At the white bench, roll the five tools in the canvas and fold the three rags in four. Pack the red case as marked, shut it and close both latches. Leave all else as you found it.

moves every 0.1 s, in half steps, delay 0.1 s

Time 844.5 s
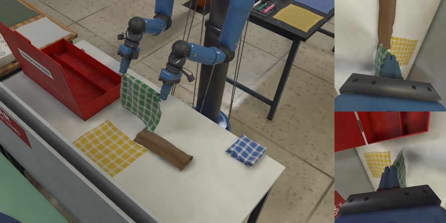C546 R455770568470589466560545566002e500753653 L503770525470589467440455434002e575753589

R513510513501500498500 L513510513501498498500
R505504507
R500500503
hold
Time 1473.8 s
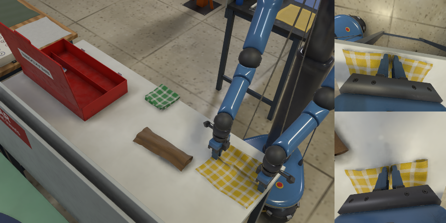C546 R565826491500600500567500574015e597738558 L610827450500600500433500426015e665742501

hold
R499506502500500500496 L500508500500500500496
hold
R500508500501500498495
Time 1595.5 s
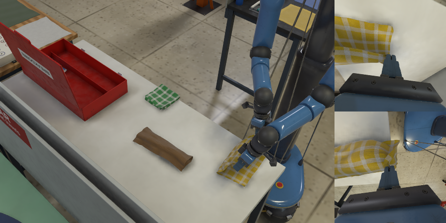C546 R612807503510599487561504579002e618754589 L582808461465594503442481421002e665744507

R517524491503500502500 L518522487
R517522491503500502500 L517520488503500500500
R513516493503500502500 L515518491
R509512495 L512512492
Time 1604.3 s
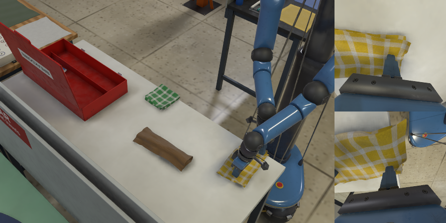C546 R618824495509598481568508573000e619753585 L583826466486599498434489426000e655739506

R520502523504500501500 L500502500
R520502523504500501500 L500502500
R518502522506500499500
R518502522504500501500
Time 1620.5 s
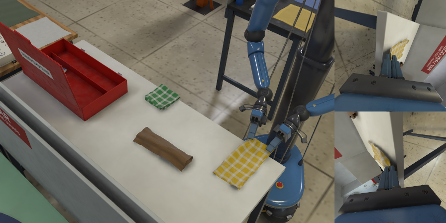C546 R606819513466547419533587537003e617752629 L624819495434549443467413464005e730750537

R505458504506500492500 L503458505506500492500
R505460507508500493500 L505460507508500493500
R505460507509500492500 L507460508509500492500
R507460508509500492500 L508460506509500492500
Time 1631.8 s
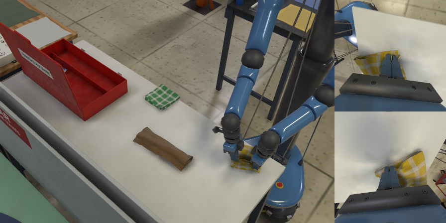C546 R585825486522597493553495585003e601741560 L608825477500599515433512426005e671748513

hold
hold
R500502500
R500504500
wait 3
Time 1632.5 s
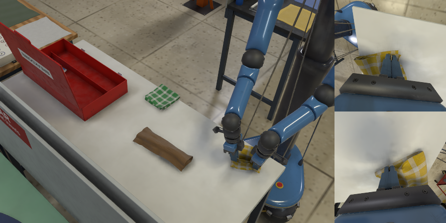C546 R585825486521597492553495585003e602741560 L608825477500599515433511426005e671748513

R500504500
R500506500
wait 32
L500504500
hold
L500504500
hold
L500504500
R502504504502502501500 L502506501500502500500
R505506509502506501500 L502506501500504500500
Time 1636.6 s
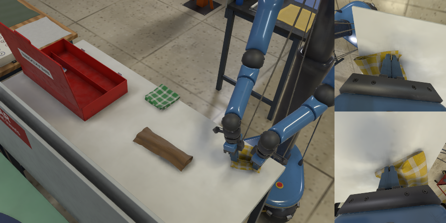C546 R585825486521597492553495585003e601741560 L608826477500599515433511427005e671748513

R508506512500510500500 L502504501
R510504513500512500500 L503504502501504498500
R510506513501510498500 L503504502500506500500
R508506512501510498500 L502504501500504500500
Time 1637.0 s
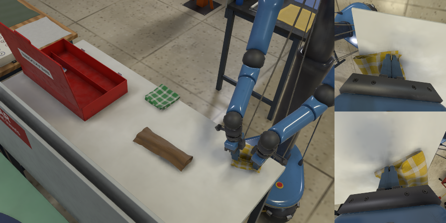C546 R587825488520598491559496581003e603743564 L609826477501599515431512429005e671748513

R510506513502512501500 L502504501500504500500
R510506513502510501500 L502504501500504500500
R510506513501510498500 L503504502500504500500
R510506513501510498500 L503506502500504500500
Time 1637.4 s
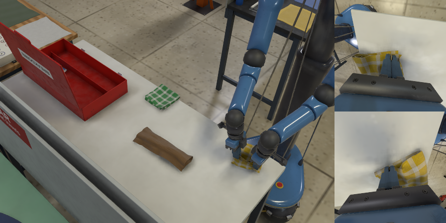C546 R589825491519598489565496576003e605746568 L609826477501599515429511431005e672748513

R510506513501510498500 L502504501501504498500
R510506513501510498500 L502504501501504498500
R510506513501512498500 L500506503500504500500
R510506513500512500500 L502506504500506500500
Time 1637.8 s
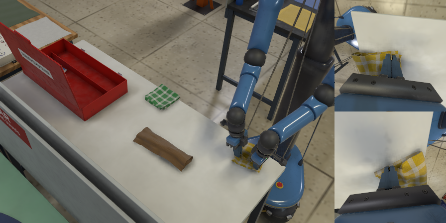C546 R590825493519597488571495570003e607748572 L609826478502599515427512433005e671748513

R510506513502510501500 L503504502
R510506513503510500500 L503504502500504500500
R510506513501510498500 L503506502500504500500
R510508513501510498500 L502506501500504500500
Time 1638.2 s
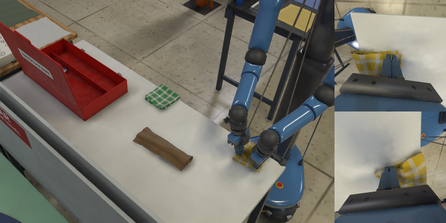C546 R592825495517598486576496564003e609749576 L609826478502599515425511435005e672749514

R508508509501508498500 L502504501
hold
R502506504
hold
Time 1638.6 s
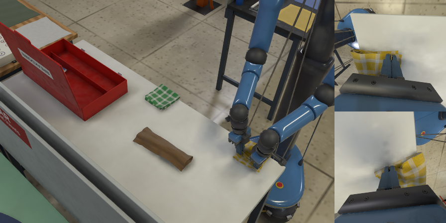C546 R593825496517597485579495561003e610750578 L609826478502599514424511436005e672749514

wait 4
L502506501
hold
hold
R502504504 L502506501503502500500
R505504507502502501500
R508506509502504501500 L504504501500502500500
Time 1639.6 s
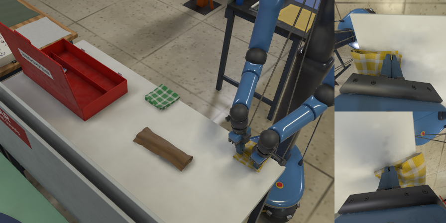C546 R593825497517597485579495561003e610750578 L609826478502599515423511437005e672749514

R508506509501506498500 L503506502500504500500
R507506511501506498500 L503506502
R507506511 L503504502501502498500
R507506508500502500500
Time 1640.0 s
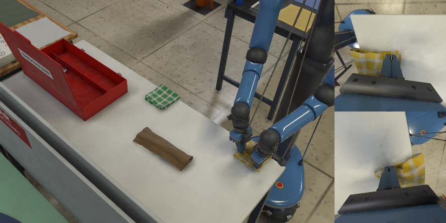C546 R595825498516597485582495558003e611751581 L610826478502599515422511438005e672749514

L500504500500502500500
hold
R503506502503500500500
hold
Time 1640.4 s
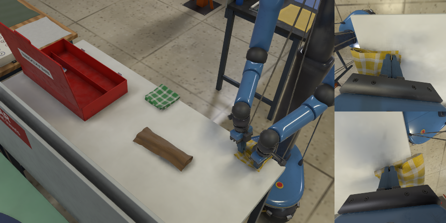C546 R595825499516597484582496557003e612752582 L610826479503599515422511439005e672749514

hold
R500498503500492500500 L503496500499494502500
R500490503500484500500 L504490498499488502500
L502492497
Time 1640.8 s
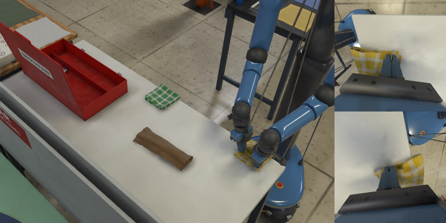C546 R595825499517597485580496560003e612752582 L610825479502599515423511437005e673749514

hold
hold
R500498500
R500498500500498500515 L499500502500500500513
R500500500
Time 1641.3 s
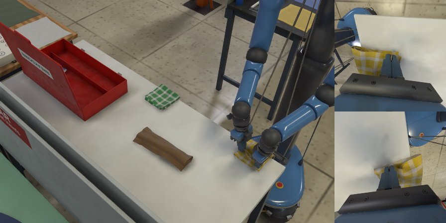C546 R595824499517598486578496563003e612752582 L610824478501599515425511435005e673749515

hold
hold
hold
hold
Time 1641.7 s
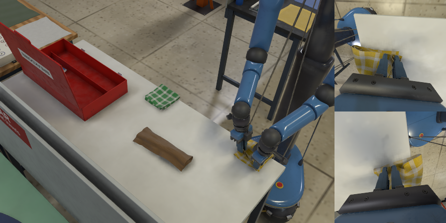C546 R595824499517598486577496563018e612752581 L610824478501599515425511435018e673749515

hold
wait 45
R495496493499498502500 L495498493498498503500
R490494487498496503500 L490496487495496503500
R484492482498492503500 L487494484495494503500
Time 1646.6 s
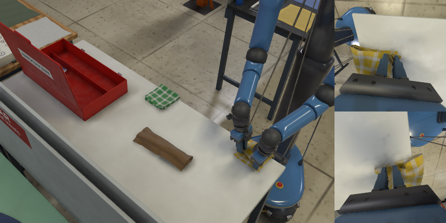C546 R595823498517598485577497564018e611751581 L609824477500599513425509434018e673749515

R479490478496490505500 L482492483495494506500
R477488477492490507500 L481492482493492509500
R477490477489490507500 L484490482488490511500
R477488477488490508500 L487488484487490513500
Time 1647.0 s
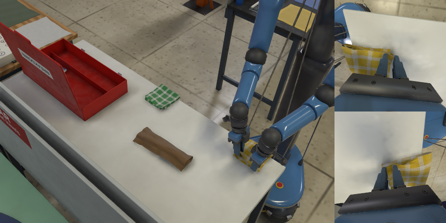C546 R590822493514597482572502570018e610750578 L606823473494600508429501430018e673749514

R482486481488490508503 L490486490487490513503
R492480491489492507500 L497480498488494511500
R500476503489498507505 L506474505490498510505
R504474508491500508500 L509472507490500510500
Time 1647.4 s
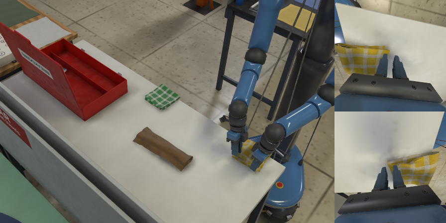C546 R587818490510596475567512573018e610750578 L604819472485599498433488426023e677751518

R505474509491500508508 L511472509491500508503
R505472507489500507500 L511472509491500508500
R503474505491500505500 L509472507491500508500
R502476507492500507500 L508474506491500508500
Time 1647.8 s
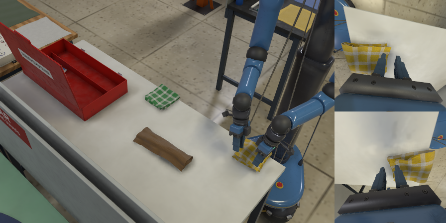C546 R588812492504594467566522572026e613753585 L607812474478597491435478427026e685753523

R502478507492500507504 L508476506492500507504
R503482505493500505500 L506480505493500505500
R502486504495500503500 L505484504493500505500
R502492501 L503492502
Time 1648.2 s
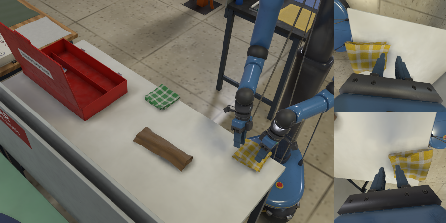C546 R588807493500593462565529571030e615754590 L608807475473595485436471429030e690755527

hold
hold
hold
hold
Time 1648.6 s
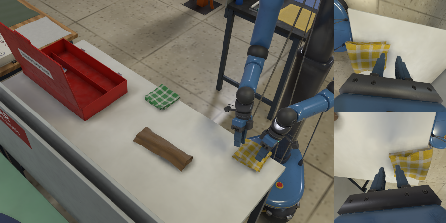C546 R588807493500592462565529570030e615754591 L608807475473595484436470429030e691755528

R508498509495500503503 L508500509496500505503
R518498519490498510507 L518500519491500508507
R526500528486498512500 L528498530487500513500
R531498535482500513512 L531496535485500516509
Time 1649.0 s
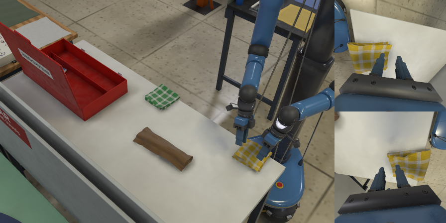C546 R591807496496590457563536569030e617755596 L611807477469593480438464431037e695755531

R533498536480500515500 L533498536483500515500
R531498535482498516516 L531500538483500515504
R531502532483498515500 L529502534482500516500
R529506531480500515519 L528506532482500516504
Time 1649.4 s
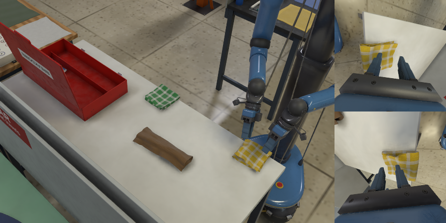C546 R598806504486582445557552564032e622755612 L618806486458585468443448436046e711754539

R529514528479500517500 L526514531482500516500
R528522525481500518503 L525522530481500518503
R527524527481500518500 L525524530479500519500
R527526527481500518503 L523526529479500519503
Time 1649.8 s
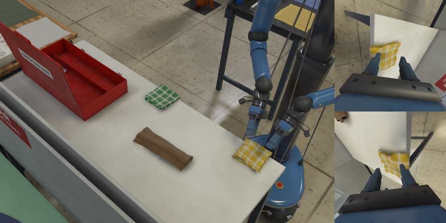C546 R604810510476571433549568554052e621753626 L624810492448573456451432445053e727751543

R527528524481500518500 L523528526481500518500
R521530519481500518500 L518530522481500518500
R511536512482500516500 L512538514482500516500
R505542504483500515500 L505542507483500515500
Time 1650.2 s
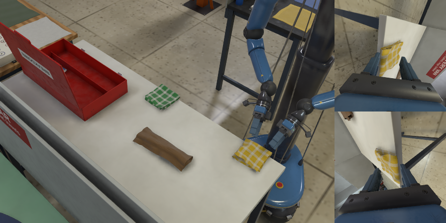C546 R610817515467556424538581544055e616752632 L628817498438558446461419457056e736748538

R498538496484500513500 L497538498486500514500
R493532492487500510500 L492530491490500512500
R489522488 L489520488494500508500
R486514489498500503500 L488514486
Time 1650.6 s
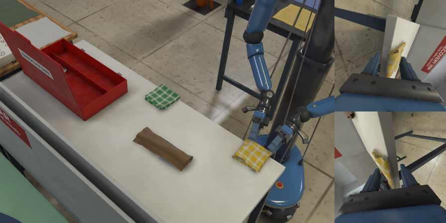C546 R609825514463545418531589535055e615753626 L627825497433546442469411465056e731750535

R493506492 L493506489
R498502499 L498502496
hold
hold
R497496495498500499500 L495496496
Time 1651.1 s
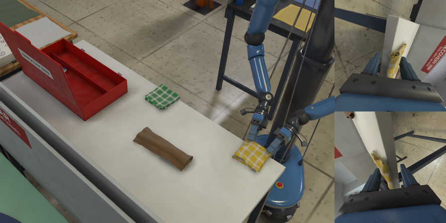C546 R608826513463544418530589534055e617753624 L626826496433546441470411466056e728751536

R492492491 L491492493497500500500
R492490491 L490492490
R493492492 L490494490
R493494492 L489492491
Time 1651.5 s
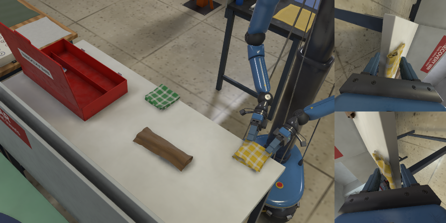C546 R607825511463543418530589534055e617754624 L625825494433545441470411467056e728751537

R493492492 L492492491500500500479
R495490493 L498494496
R497488498500500500497 L503494502500500500460
R500490500 L505500507500500500460
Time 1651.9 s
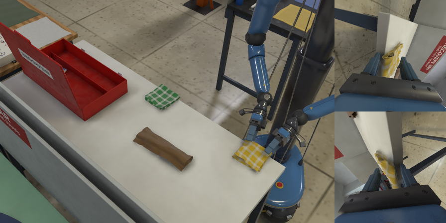C546 R605823509463543418530589533055e618754624 L623824493433545441470411467056e727751538

R500494500 L507506508500500500466
hold
hold
hold
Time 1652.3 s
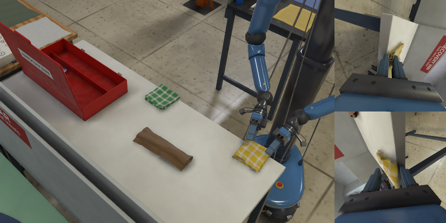C546 R605822509463543418530589533052e618753625 L624824494433545441470411467015e728751537

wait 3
L500500500500500500493
L500500500500500500493
R500498500 L500500500500500500493
hold
hold
L500500500500500500495
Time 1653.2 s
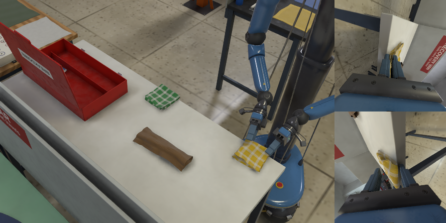C546 R605822509463544418531589533052e618753625 L624824494433545441470411467006e728751537

hold
hold
hold
hold
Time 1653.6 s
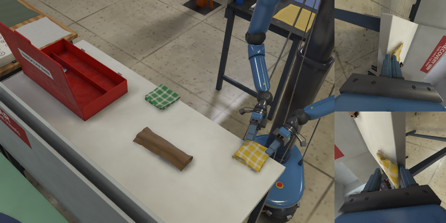C546 R605822509463544418531589534052e618753625 L624824494433545441470411467004e728751537

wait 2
R502500501500500500497 L502502504
R502502501500500500496 L503504505
L505504507
R502500501 L507502508
R502500501 L508502506
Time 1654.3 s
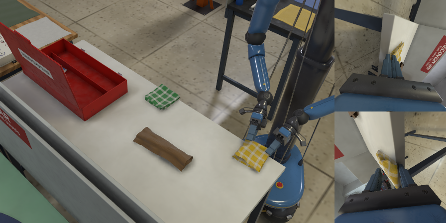C546 R605822510463544418530589534048e618753625 L625825495433545441470411467004e728751536

R502502501500500500487 L506502505
R503504502 L503502505
R503504502500500500489 L502502504
R502506504 L502502501
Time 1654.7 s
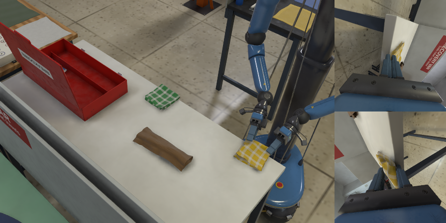C546 R606823510463544418531589534035e617753624 L626825496433545441470411467004e729751535

R503506505500500500490
R505506504
R503508502500500500497
R502504501
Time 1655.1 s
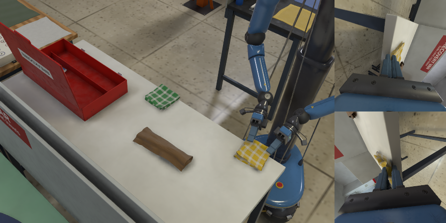C546 R607824511463544418531589534014e617753624 L626825496433544441470411467004e729751535

hold
hold
R500500500500500500493
R500500500500500500493
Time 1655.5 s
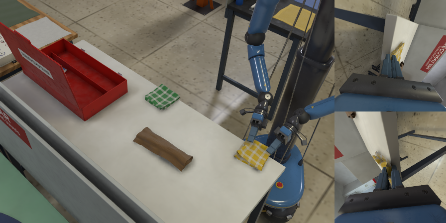C546 R607825511463543418531589533010e617753624 L626825496433544441470411467004e729751535

R500500500500500500495
R500500500500500500495
R500500500500500500495
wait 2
R498488499502502497500 L500490497504500498500
R497478498505502497500 L498478496507500495500
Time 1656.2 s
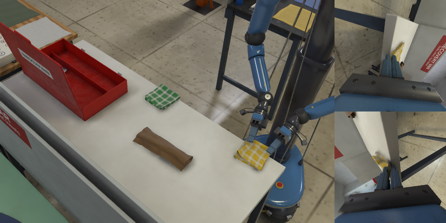C546 R607825511463544418531589534009e617753624 L626825496433545441470411467004e729751535

R497470498507500495500 L498466496509500492500
R496462499509500492500 L497458495509500492500
R494458495509500492500 L493456492509500492500
R492460491509500492500 L492458488510500490500
